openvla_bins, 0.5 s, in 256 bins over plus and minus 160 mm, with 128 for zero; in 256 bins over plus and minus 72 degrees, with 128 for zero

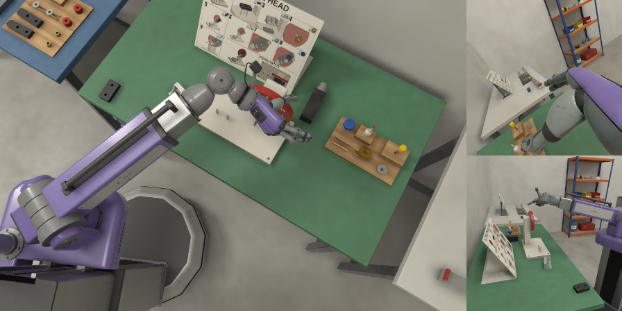R 176 -98 917, 89 -5 46, 21 92 -33, 93, tips 15 -10 122, 24 103 119, 6 105 123, -8 31 78, -19 32 71. Base. Camera 1201, -1 -27 -96

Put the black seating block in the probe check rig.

89 50 143 109 130 97 255 128 128 128 128 128 128 128 128 128 128 128 128 128 128 128 128 128 128
